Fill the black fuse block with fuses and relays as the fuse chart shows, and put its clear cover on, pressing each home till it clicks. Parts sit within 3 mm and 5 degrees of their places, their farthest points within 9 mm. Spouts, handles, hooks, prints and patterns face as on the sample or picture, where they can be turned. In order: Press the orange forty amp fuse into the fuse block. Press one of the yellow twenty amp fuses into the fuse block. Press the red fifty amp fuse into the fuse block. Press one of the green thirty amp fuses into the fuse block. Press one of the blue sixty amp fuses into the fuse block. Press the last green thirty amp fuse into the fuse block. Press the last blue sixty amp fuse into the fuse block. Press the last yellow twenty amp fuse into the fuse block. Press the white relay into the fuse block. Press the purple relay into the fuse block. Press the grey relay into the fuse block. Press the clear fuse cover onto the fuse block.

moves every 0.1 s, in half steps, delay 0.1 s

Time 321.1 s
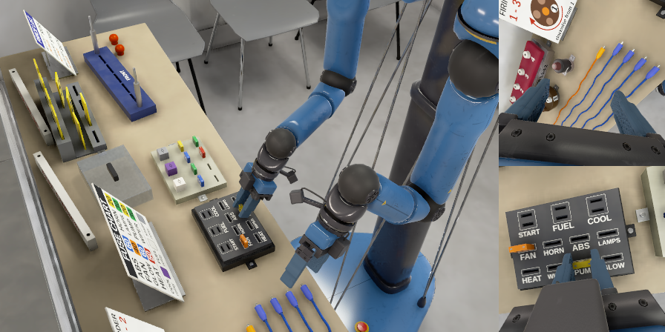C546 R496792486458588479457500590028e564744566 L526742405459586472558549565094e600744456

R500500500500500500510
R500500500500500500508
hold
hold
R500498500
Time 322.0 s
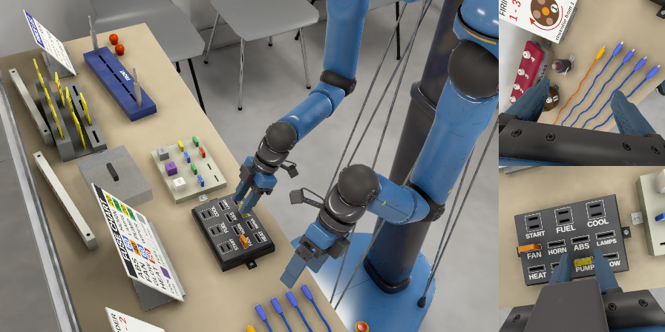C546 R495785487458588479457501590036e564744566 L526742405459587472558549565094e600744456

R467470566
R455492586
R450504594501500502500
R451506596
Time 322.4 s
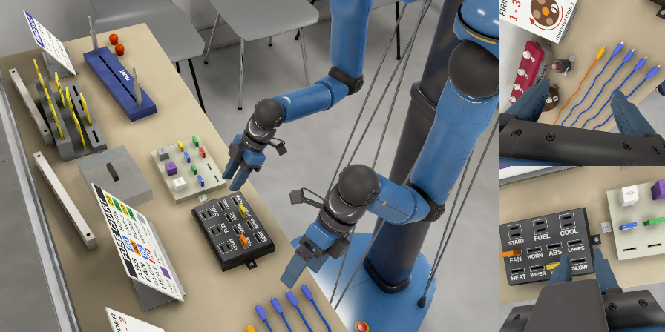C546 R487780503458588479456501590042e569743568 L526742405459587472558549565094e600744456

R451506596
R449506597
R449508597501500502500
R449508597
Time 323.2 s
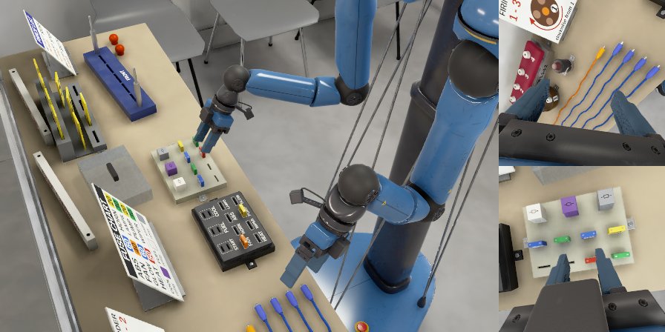C546 R466787543456587478456501590042e572743557 L526742405459587472558549565094e600744456

R497548508
R500532500
R502518499
hold
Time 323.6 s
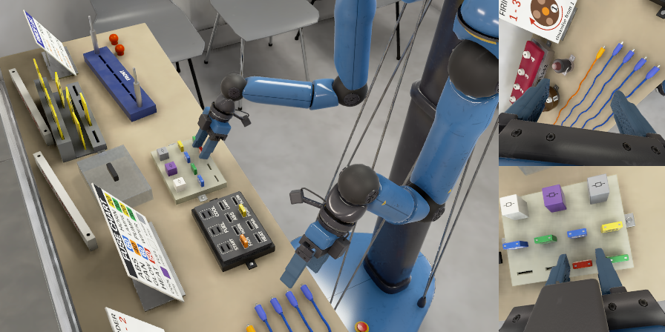C546 R465796545456587479457500590042e571743556 L526742405459587472558549565094e600744456

hold
R500500500500500500478
hold
hold
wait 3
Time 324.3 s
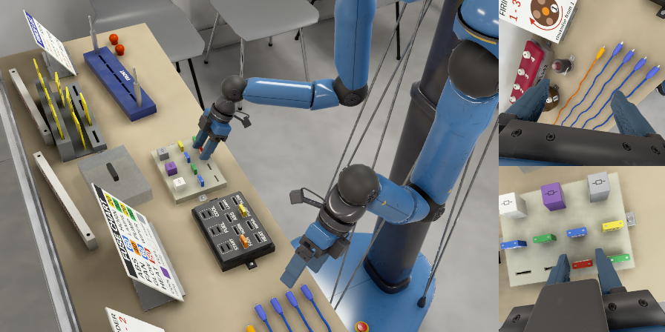C546 R465796545456587479457500590042e571743556 L526742405459587472558549565094e600744456

hold
hold
hold
R500484500
R500458500
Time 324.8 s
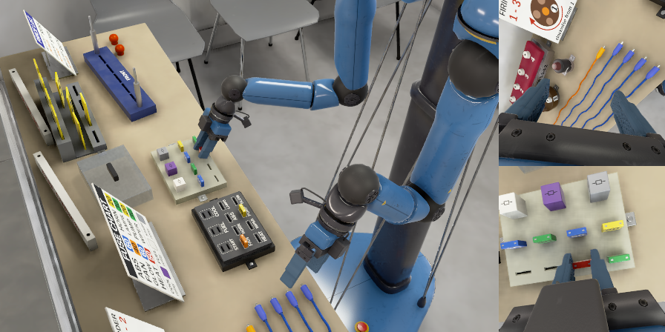C546 R465796545456587479457500590028e571743556 L526742405459587472558549565094e600744456

R503438492
R509428479
R523438456
R539462427
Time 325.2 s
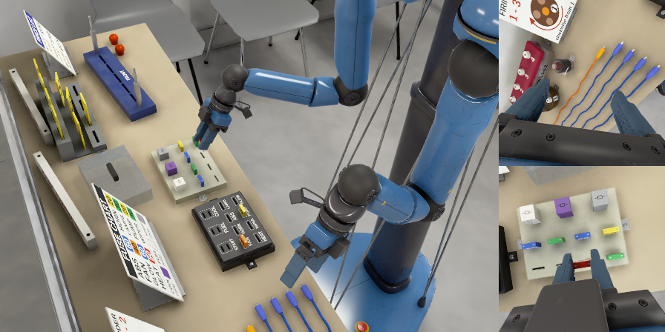C546 R466784543456587479457500590028e571743557 L526742405459587472558549565094e600744456

R547484409
R547494405
R548498402
R548500402
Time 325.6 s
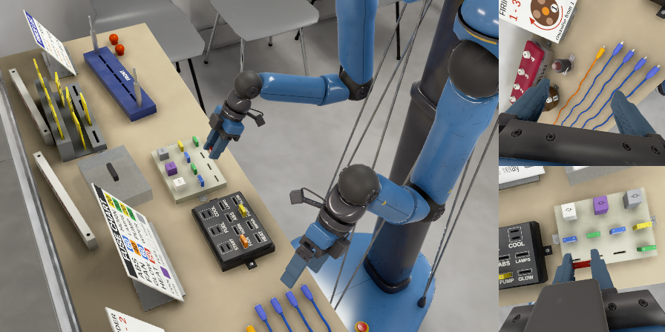C546 R476779525456587480457499590028e576742563 L526742404459587472558549565094e600744456

R549500404
R549500404
R548500402
R548500402
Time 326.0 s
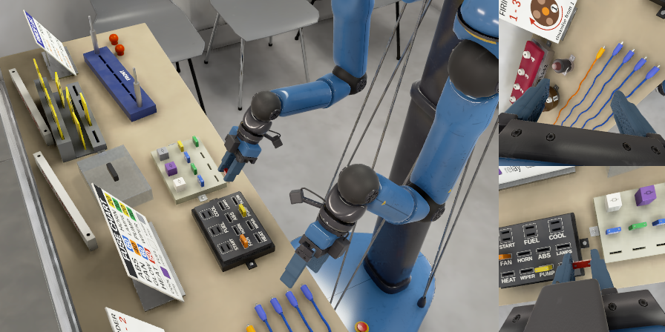C546 R487778503456587479457499590028e571743568 L526742405459587472558549565094e600744456

R550500401
R549500404
R548504407
R545510410499498498500
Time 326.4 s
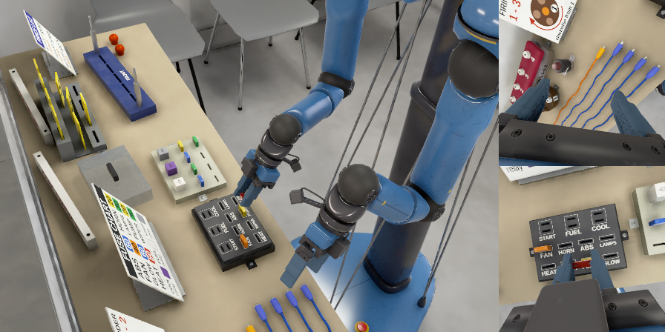C546 R498778482456587479457499590028e561744562 L526742405459587472558549565094e600744456

R534522430
R522536459
R511540480
R504530494
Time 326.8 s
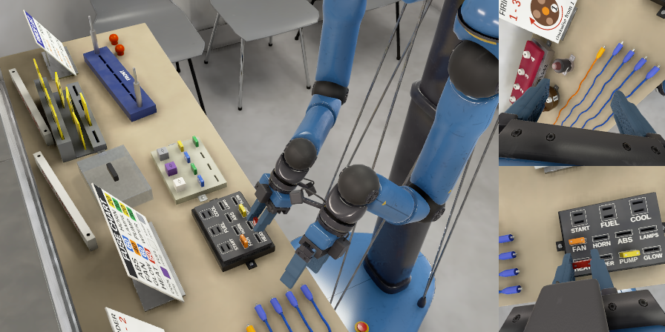C546 R505783467456587479456500590028e557744554 L526742404459587472558549565094e600744456

R500516500
hold
hold
R500500500
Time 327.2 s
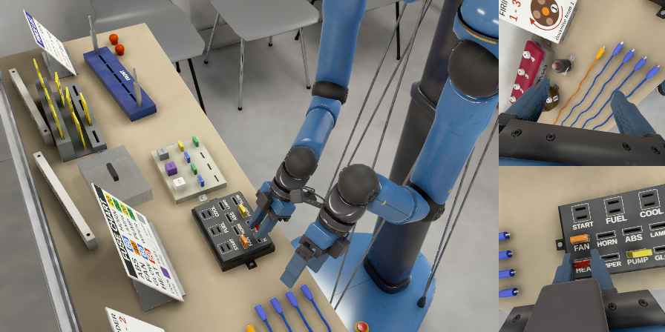C546 R506788466457587479456500590028e557744554 L526742405459587472558549565094e600744456

R500506500
R501512502
R501516502
R500518500
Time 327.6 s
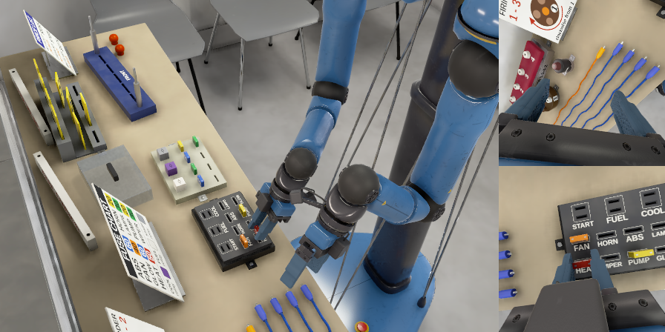C546 R506789466456587479456500590028e557744554 L526742404459587472558549565094e600744456

R500520500
R501524502
R501526502
R501530502
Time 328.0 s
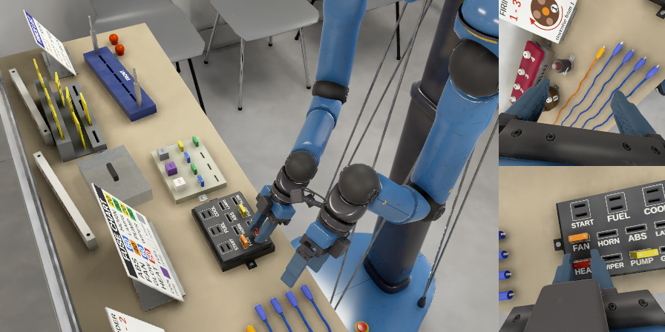C546 R506791466456587478456500590028e557744554 L526742405458586472558549565094e600744456

hold
hold
R501508502
R501496502
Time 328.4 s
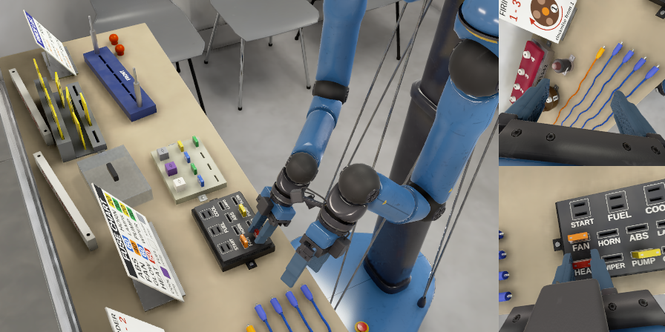C546 R506792466455587478456500590028e557744554 L526742405458586472558549565094e600744456

R501494502
hold
hold
R503498501
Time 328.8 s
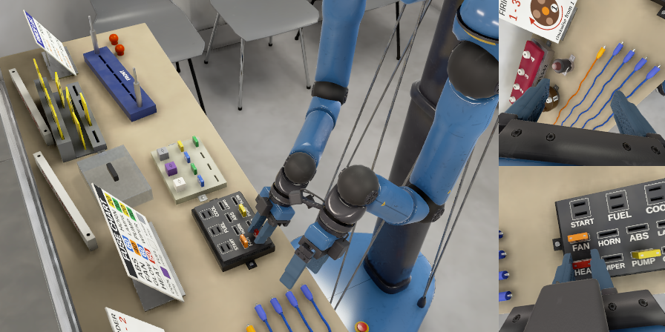C546 R506792466457588479456500590028e557744554 L526743404459587472558549565094e600744456

hold
hold
hold
R500500500500500500500
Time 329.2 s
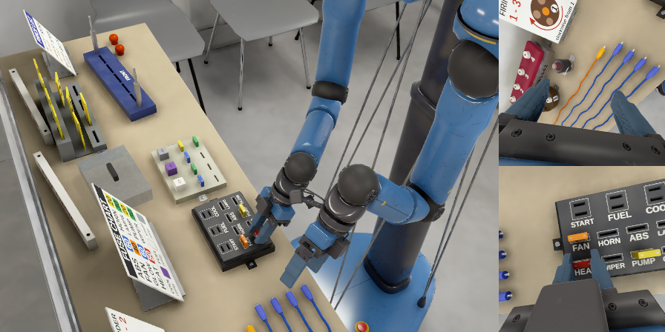C546 R506792466456587479456500590028e557744554 L526742404459587472558549565094e600744456

hold
hold
hold
R500500500500500500510
R500500500500500500508
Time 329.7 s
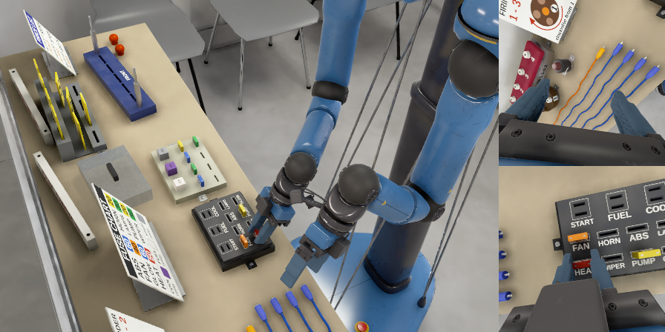C546 R506792466456587479456500590028e557744554 L526742405459587472558549565094e600744456

hold
hold
R500498500
R501480502
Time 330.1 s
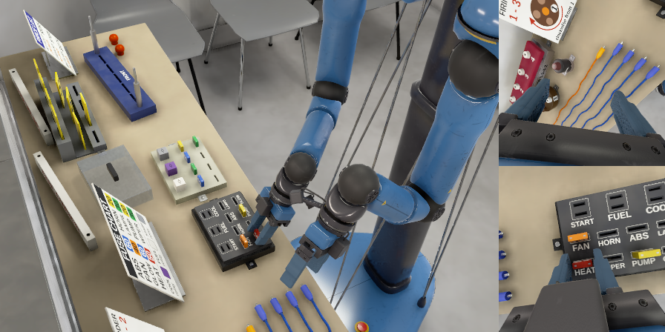C546 R506792466456587479456500590036e557744554 L526742405459587472558549565094e600744456

R501450502
R494440516
R479448539500500500506
R467470566
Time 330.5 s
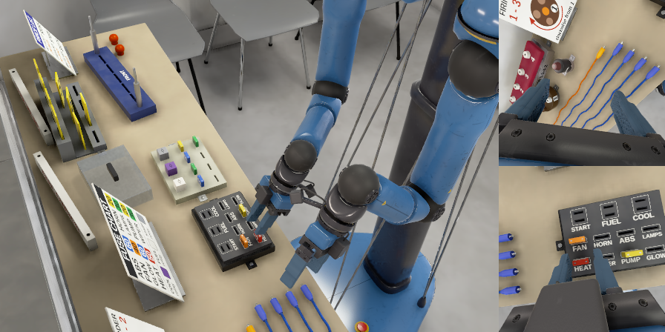C546 R505782468456587478456500590036e557744554 L526742404459587472558549565094e600744456

R457490585
R453500595
R452504598
R451504596
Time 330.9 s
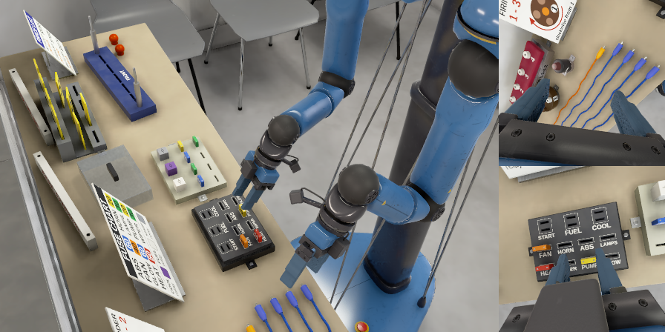C546 R495780487457587478456501590042e563744564 L526742405459587472558549565094e600744456

R451504596
R451504596
R451504596
R449504597
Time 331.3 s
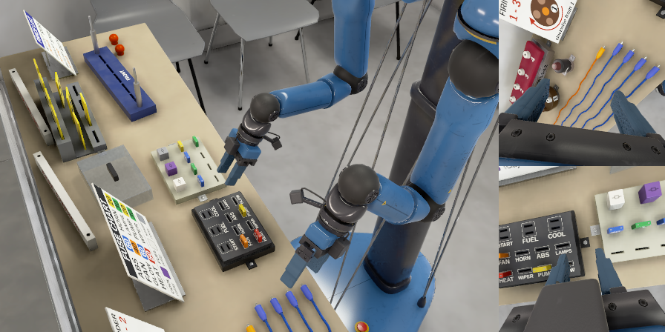C546 R484781509457587478456501590042e573742568 L526742405459586472558549565094e600744456

R449506597
R451506596
R451504596
R449506597
